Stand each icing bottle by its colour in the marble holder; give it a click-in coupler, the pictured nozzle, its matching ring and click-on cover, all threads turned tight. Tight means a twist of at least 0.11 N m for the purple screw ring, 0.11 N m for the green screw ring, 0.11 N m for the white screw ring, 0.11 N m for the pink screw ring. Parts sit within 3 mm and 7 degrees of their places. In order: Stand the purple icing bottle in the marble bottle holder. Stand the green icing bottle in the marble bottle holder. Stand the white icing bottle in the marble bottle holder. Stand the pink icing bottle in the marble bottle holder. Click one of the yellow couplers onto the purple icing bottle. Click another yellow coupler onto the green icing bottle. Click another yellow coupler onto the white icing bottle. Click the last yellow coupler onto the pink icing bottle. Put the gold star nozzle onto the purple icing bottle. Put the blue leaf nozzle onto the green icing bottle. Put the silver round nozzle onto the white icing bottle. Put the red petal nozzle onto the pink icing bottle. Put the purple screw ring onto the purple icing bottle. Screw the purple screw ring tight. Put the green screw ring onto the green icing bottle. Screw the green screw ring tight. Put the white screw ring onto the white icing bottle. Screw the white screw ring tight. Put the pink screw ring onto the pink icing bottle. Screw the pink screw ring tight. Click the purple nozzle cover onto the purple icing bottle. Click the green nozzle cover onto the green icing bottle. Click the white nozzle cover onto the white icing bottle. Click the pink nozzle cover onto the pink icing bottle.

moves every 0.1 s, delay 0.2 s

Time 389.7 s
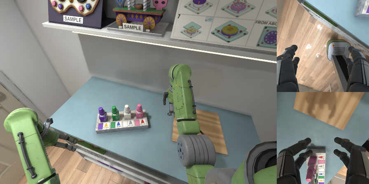C545 R545642354501600500517500401059t519462646i518537647m482538646r482463646e546603280 L401651297500600500598500519126t518574647i518426647m482426647r482574647e442616238 E490545

done
